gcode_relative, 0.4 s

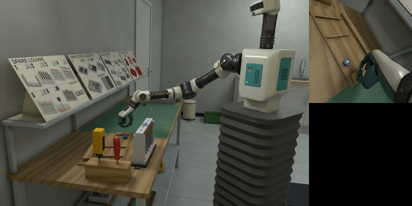R 445 -618 66, 0 -1 -100, 100 -9 0, 0, tips 17 35 106, 19 54 107, 7 44 68, -10 41 61, -21 40 56. Base. Camera 1118 667 580, -56 -80 -23, -82 57 2

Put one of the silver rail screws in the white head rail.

G91 G1 X37.7 Y76.3 Z40.4 A0.0 B0.9 C-1.6 S0.5
